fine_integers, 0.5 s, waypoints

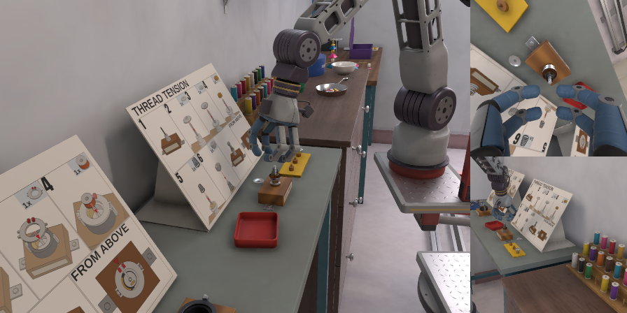R 761 333 100, 27 20 -94, -60 80 0, 21, tips 19 -19 131, 18 18 131, -18 18 131, -18 -18 131. Base. Camera 729 1150 484, 12 -90 -41, -99 -10 -7
76063,33262,9959,-8840,26737,1524,2132,1878,-1882,13066,1842,1850,13071,-1842,1827,13068,-1842,-1829,13067,0,0,0

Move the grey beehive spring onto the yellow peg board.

76216,33700,9520,-8912,26597,1591,2149,1879,-1876,13066,1842,1830,13081,-1842,1823,13032,-1842,-1787,13001,-5,-15,4
